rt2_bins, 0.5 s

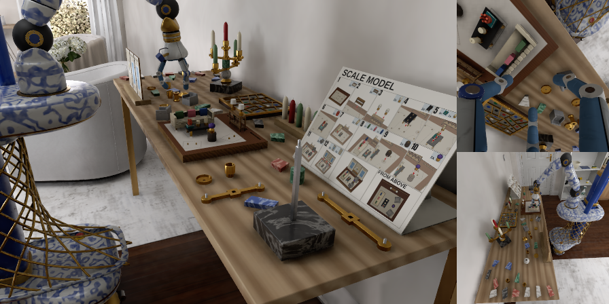R 496 -59 924, 10 3 -99, -24 97 0, 75, tips 0 -45 146, 40 23 147, -40 23 147. Base. Camera 147 -1327 1231, 36 84 -40, 92 -39 0

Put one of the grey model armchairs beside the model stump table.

0 116 205 87 122 142 172 119 128 128 128 128 128 128 128 128 128 128 128 128
